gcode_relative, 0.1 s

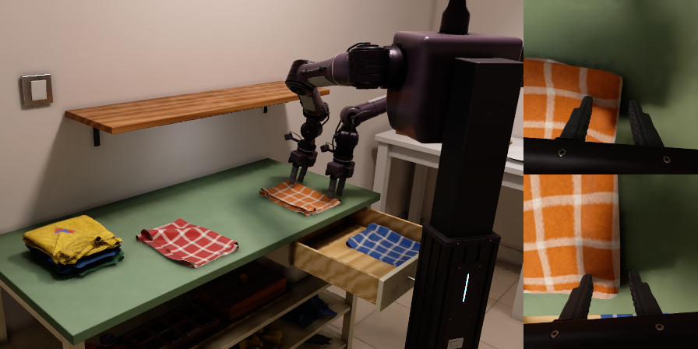R 440 119 815, 4 10 -99, 53 -84 -7, 42. L 600 211 815, 14 17 -98, 54 -84 -7, 42. Base. Camera -1186 856 1492, 91 -26 -33, -26 -97 4

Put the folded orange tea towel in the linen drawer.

T1 G91 G1 X0.2 Y0.5 Z-4.8
T2 G91 G1 X0.4 Y0.1 Z-4.2
